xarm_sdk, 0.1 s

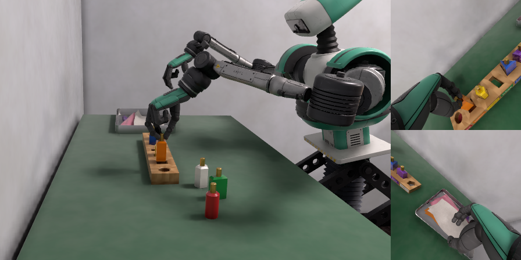R 543 -359 170, -1 0 -100, 98 20 -1, 32, tips 15 23 124, 23 70 125, 7 70 125, -10 40 66, -21 39 60. L 604 191 110, 5 0 -100, -99 9 -5, 3, tips 15 -37 124, 24 -53 125, 7 -58 125, -10 -42 56, -22 -42 51. Base. Camera 618 1174 370, -10 -97 -24, -99 9 5
right.set_servo_cartesian([543.0, -359.1, 169.9, -179.7, -0.3, 101.6])
right.set_gripper_position(285)
right.move_thumb(15.1, 23.2, 124.2)
right.move_index(23.3, 70.5, 125.3)
right.move_middle(6.5, 70.4, 125.2)
right.move_ring(-9.6, 40.1, 65.7)
right.move_little(-21.4, 39.1, 59.6)
left.set_servo_cartesian([603.6, 190.7, 109.5, -177.2, 0.0, -95.2])
left.set_gripper_position(26)
left.move_thumb(15.3, -37.2, 124.1)
left.move_index(23.9, -52.7, 125.3)
left.move_middle(6.8, -57.6, 125.2)
left.move_ring(-10.1, -42.2, 56.0)
left.move_little(-22.0, -41.9, 50.7)
base.move(0.0, 0.0, 0.0)

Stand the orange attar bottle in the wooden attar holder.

right.set_servo_cartesian([543.0, -359.2, 169.8, -179.7, -0.3, 101.6])
right.set_gripper_position(286)
right.move_thumb(15.3, 23.3, 124.3)
right.move_middle(6.5, 70.4, 125.1)
right.move_ring(-9.7, 40.2, 65.8)
right.move_little(-20.9, 39.1, 59.0)
left.set_servo_cartesian([601.7, 189.0, 106.1, -177.8, 0.5, -94.7])
left.set_gripper_position(0)
left.move_thumb(16.1, -46.7, 120.9)
left.move_index(22.3, -48.8, 124.2)
left.move_middle(6.3, -52.5, 122.9)
left.move_ring(-10.6, -41.7, 56.7)
left.move_little(-21.4, -41.5, 50.9)
base.move(0.0, 0.1, 0.0)
